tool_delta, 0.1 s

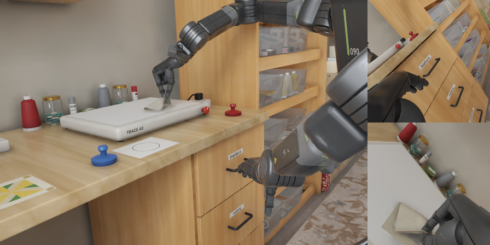R -75 158 1078, -5 98 19, -87 -13 47, 0, tips 15 37 125, 17 50 125, 6 45 63, -10 43 56, -22 41 51. L 174 369 742, -3 91 42, 7 42 -91, 96, tips 15 12 123, 21 -106 124, 4 -106 125, -12 -107 121, -28 -105 102. Camera 484, -1 24 97, 100 6 0

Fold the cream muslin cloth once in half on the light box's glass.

R492496505501502500500t501514495i502487495m500500500r500500500l500500500 L500500500t500500500r500500500l500500501
